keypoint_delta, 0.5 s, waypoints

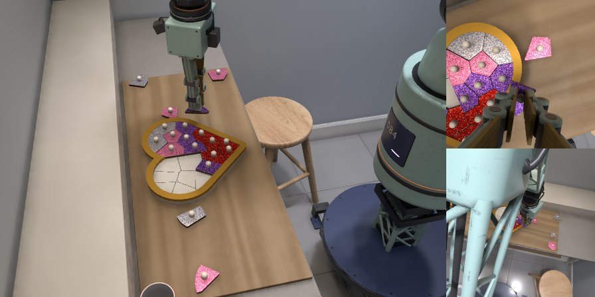R -73 688 888, 0 100 1, 26 -1 96, 11. Base. Camera 783, -1 70 72, 100 1 0

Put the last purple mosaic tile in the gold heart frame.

R508500406492500515508501478 B500500500
